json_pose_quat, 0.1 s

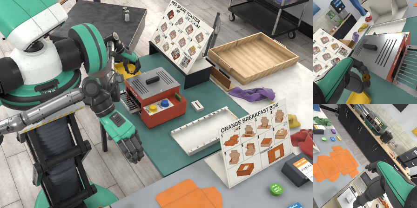R 481 87 521, 0 0 -100, 94 34 0, 96, tips 15 -12 123, 21 106 124, 4 106 125, -13 107 122, -28 104 102. L -198 534 186, 1 0 -100, -57 -82 0, 19, tips 15 -31 125, 24 -63 126, 7 -66 126, -10 -43 56, -22 -42 51. Base. Camera 1061 -251 1320, -58 45 -68, 58 81 4
{"right": {"position": [0.481, 0.087, 0.521], "rotation": [0.001, -0.576, -0.818, -0.001], "gripper": 0.096, "thumb": [0.015, -0.012, 0.123], "index": [0.021, 0.106, 0.124], "middle": [0.004, 0.106, 0.125], "ring": [-0.013, 0.107, 0.122], "little": [-0.028, 0.104, 0.102]}, "left": {"position": [-0.198, 0.534, 0.186], "rotation": [0.001, 0.954, -0.300, 0.003], "gripper": 0.019, "thumb": [0.015, -0.031, 0.125], "index": [0.024, -0.063, 0.126], "middle": [0.007, -0.066, 0.126], "ring": [-0.010, -0.043, 0.056], "little": [-0.022, -0.042, 0.051]}, "base": [0.000, 0.000, 0.000]}

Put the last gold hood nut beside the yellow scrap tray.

{"right": {"position": [0.482, 0.087, 0.520]}, "left": {"position": [-0.221, 0.527, 0.141], "rotation": [0.001, 0.946, -0.325, 0.003], "gripper": 0.004, "thumb": [0.016, -0.046, 0.120], "index": [0.023, -0.056, 0.124], "middle": [0.006, -0.057, 0.123], "little": [-0.021, -0.041, 0.051]}}
